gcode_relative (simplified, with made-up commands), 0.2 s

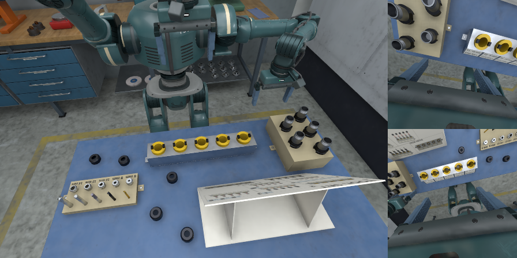R 349 47 433, 0 0 -100, 0 -100 0, 110. L 307 350 205, 0 0 -100, 0 -100 0, 110. Base. Camera 809 15 690, -64 6 -77, 12 99 -3

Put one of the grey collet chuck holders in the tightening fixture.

M100 (base) 17.9 25.5 0.2
